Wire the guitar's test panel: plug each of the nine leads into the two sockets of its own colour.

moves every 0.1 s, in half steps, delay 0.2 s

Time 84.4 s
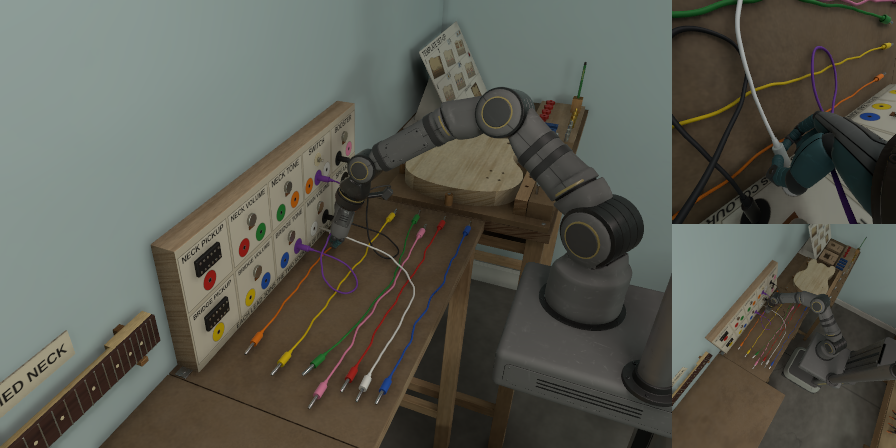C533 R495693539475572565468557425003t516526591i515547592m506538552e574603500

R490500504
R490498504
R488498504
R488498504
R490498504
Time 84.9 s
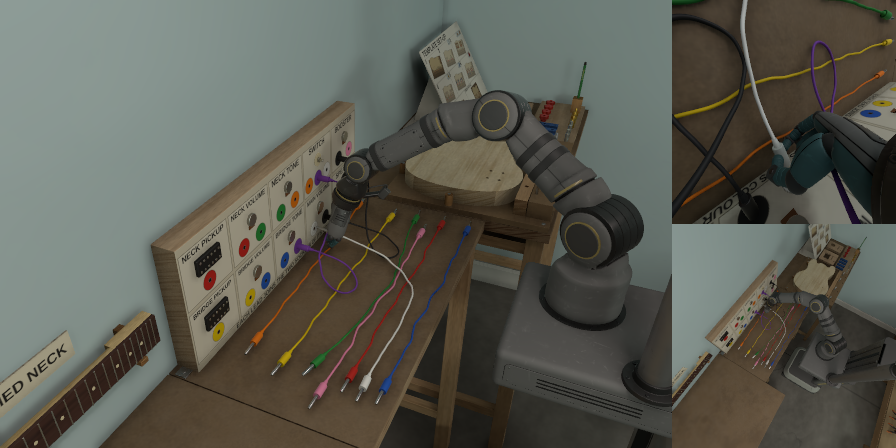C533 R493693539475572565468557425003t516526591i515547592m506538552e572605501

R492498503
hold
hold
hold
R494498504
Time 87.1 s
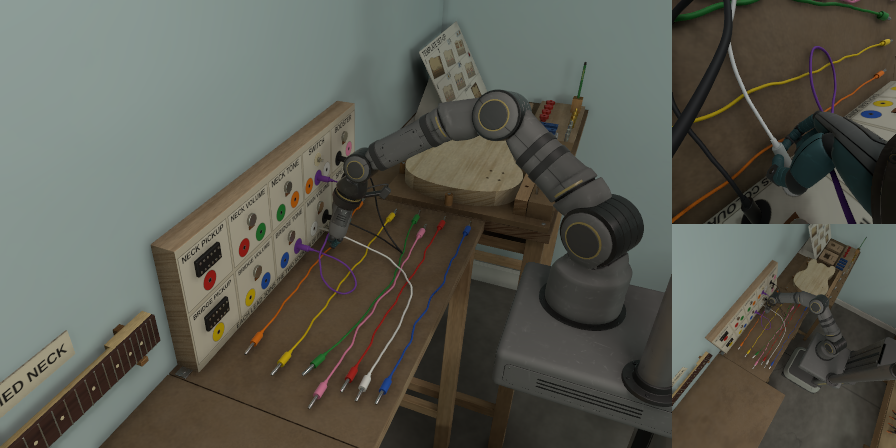C533 R495693538480574564468557425003t516527591i515547592m506538552e572604500

hold
hold
hold
hold
hold
R497504501
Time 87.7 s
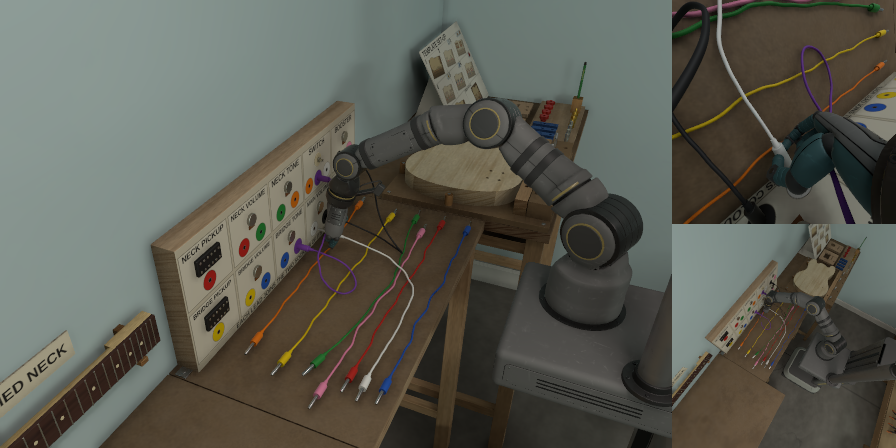C533 R495693538490577563467557425003t516527590i515547592m506538552e569607499

R493510501
R490510503
R490506504
R490500504
R489498506
R489498506
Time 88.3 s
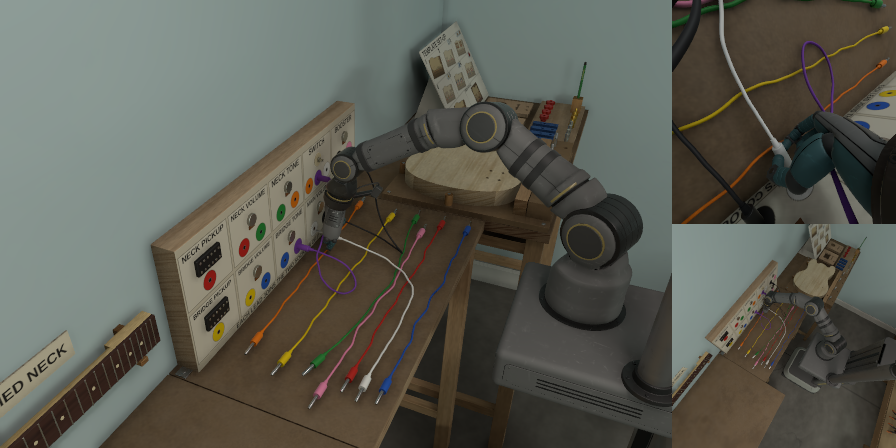C533 R493694539490577563468557424003t516527590i515547592m506538552e567609499

R489498506
hold
hold
hold
hold
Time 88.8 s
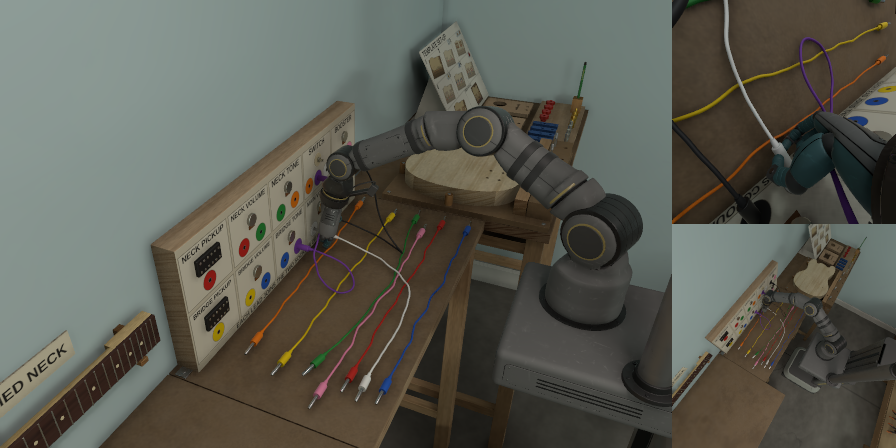C533 R491694539490577563467557425003t516527591i515547592m506538552e566611499

R498498499t502524485i505478483
R497494501t503525484i506477481
R495490502t503525483
R492488503500498500500t503526483i506476480
R490490503502496505500
R490492504505492509500
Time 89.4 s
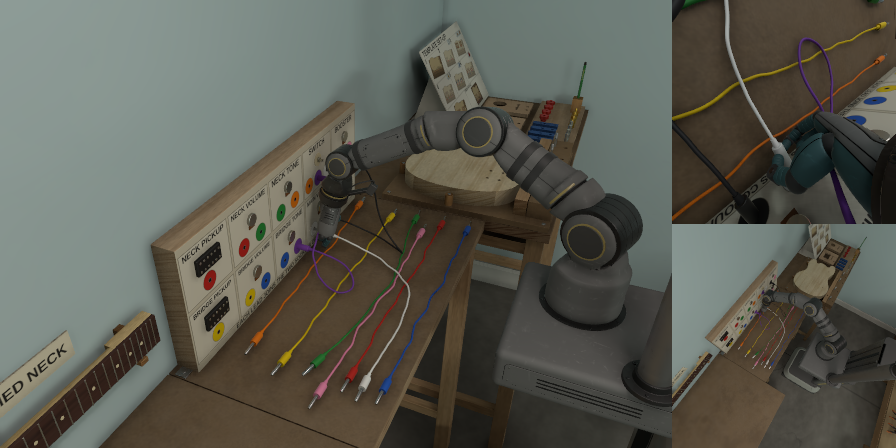C533 R491693540490577563467557424003t516527591i515547593m506538552e566611499

R487494506506490513500
R486496507507490514500
R486496507507490516500
R486496507507490516500
R484496507
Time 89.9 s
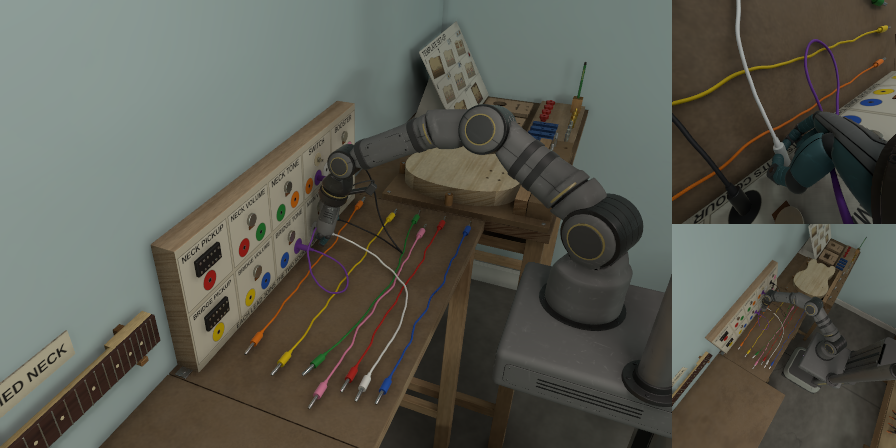C533 R488692540481574564468557425002t516527591i515547593m506538552e567610500

R484498509
R481498510
R479498509
R479496509
R479496509
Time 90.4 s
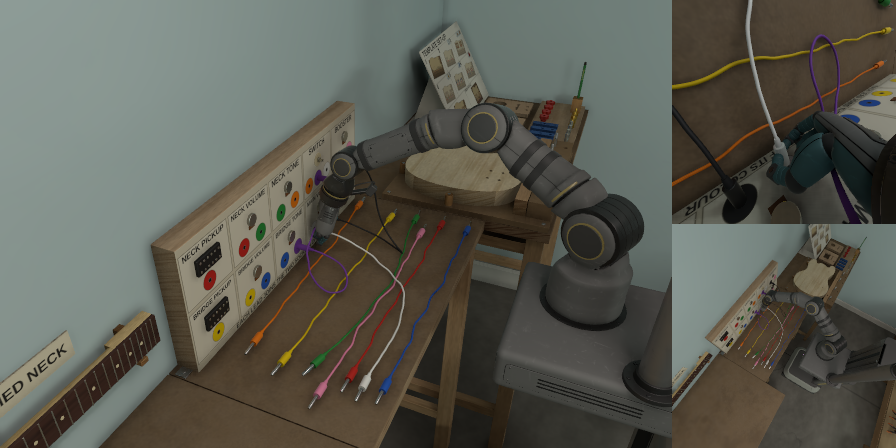C533 R486692541476572565468557424002t517527591i516547593m506538552e568611500

R479498509
R479498509
R479498509
hold
hold
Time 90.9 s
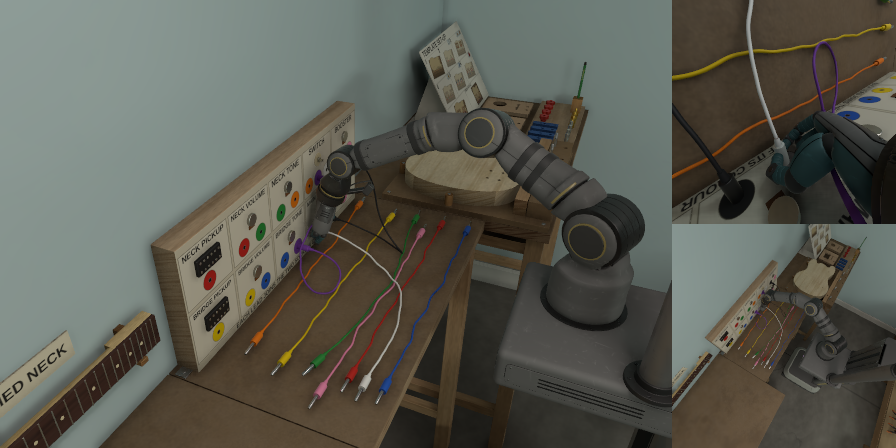C533 R485692542476572565468557424002t518527590i516547593m506538552e566613501

hold
hold
R493496501t500523486i505477481m500500501
R499496497t498513493i502488490m500499504
R501496498t496499499i499504497m500499505
R500496496t496492502i498512499m500498507
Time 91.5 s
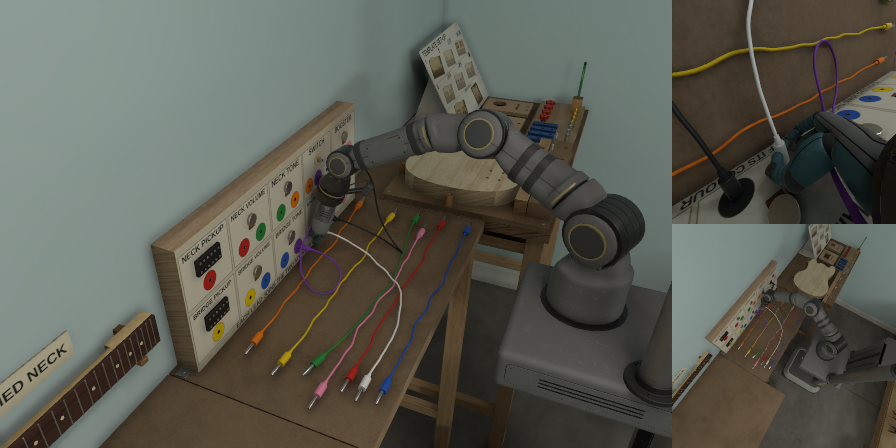C533 R485692542475572565468557424002t518528590i516547593m506537553e567613501

R500492494t496491502i498513499m500499506
R503486488t497491502i498511500m500500505
R506478481t499497500i499503500
R512472475t500500499
R537478465i500498500
